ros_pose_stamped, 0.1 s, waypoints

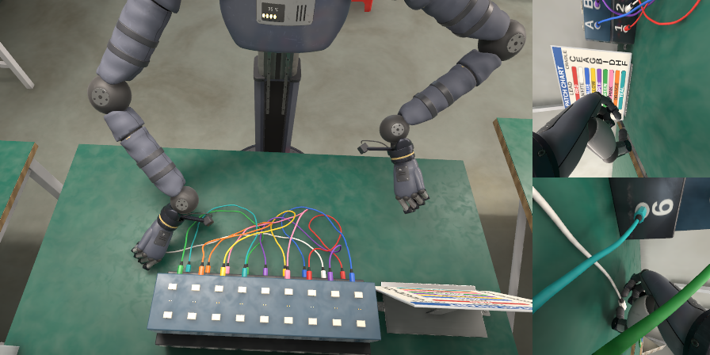R 511 -375 801, -5 -70 -72, 100 -6 0, 9, tips 17 30 106, 18 64 107, 6 44 74, -10 40 66, -21 39 60. L 384 387 908, 20 67 -72, -96 28 0, 10, tips 17 -29 106, 18 -65 108, 7 -43 74, -10 -40 66, -21 -39 60. Base. Camera 791 -37 1760, -49 1 -87, -2 100 2
right_pose: {position: {x: 0.5109, y: -0.3749, z: 0.8011}, orientation: {x: 0.676, y: 0.634, z: -0.274, w: 0.257}}
right_gripper: {position: 0.0093}
right_thumb: {thumb_x: 0.0168, thumb_y: 0.0297, thumb_z: 0.1061}
right_index: {index_x: 0.0176, index_y: 0.0644, index_z: 0.1072}
right_middle: {middle_x: 0.0061, middle_y: 0.0437, middle_z: 0.0741}
right_ring: {ring_x: -0.0103, ring_y: 0.0400, ring_z: 0.0661}
right_little: {little_x: -0.0214, little_y: 0.0387, little_z: 0.0598}
left_pose: {position: {x: 0.3838, y: 0.3874, z: 0.9083}, orientation: {x: -0.556, y: 0.742, z: 0.223, w: 0.300}}
left_gripper: {position: 0.0096}
left_thumb: {thumb_x: 0.0175, thumb_y: -0.0295, thumb_z: 0.1061}
left_index: {index_x: 0.0177, index_y: -0.0647, index_z: 0.1077}
left_middle: {middle_x: 0.0066, middle_y: -0.0434, middle_z: 0.0743}
left_ring: {ring_x: -0.0099, ring_y: -0.0399, ring_z: 0.0661}
left_little: {little_x: -0.0213, little_y: -0.0390, little_z: 0.0595}
base: {forward: 0.0000, left: 0.0000, turn_left: 0.000}

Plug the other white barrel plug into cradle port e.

right_pose: {position: {x: 0.5105, y: -0.3755, z: 0.7946}, orientation: {x: 0.677, y: 0.635, z: -0.271, w: 0.253}}
right_gripper: {position: 0.0026}
right_thumb: {thumb_x: 0.0178, thumb_y: 0.0342, thumb_z: 0.1061}
right_index: {index_x: 0.0186, index_y: 0.0605, index_z: 0.1072}
right_middle: {middle_x: 0.0061, middle_y: 0.0432, middle_z: 0.0735}
right_ring: {ring_x: -0.0103, ring_y: 0.0399, ring_z: 0.0661}
right_little: {little_x: -0.0212, little_y: 0.0387, little_z: 0.0598}
left_pose: {position: {x: 0.3843, y: 0.3873, z: 0.9081}, orientation: {x: -0.554, y: 0.744, z: 0.223, w: 0.298}}
left_gripper: {position: 0.0097}
left_thumb: {thumb_x: 0.0169, thumb_y: -0.0289, thumb_z: 0.1060}
left_index: {index_x: 0.0177, index_y: -0.0645, index_z: 0.1077}
left_middle: {middle_x: 0.0066, middle_y: -0.0434, middle_z: 0.0745}
left_ring: {ring_x: -0.0102, ring_y: -0.0401, ring_z: 0.0648}
left_little: {little_x: -0.0207, little_y: -0.0391, little_z: 0.0593}
base: {forward: 0.0000, left: 0.0000, turn_left: 0.001}
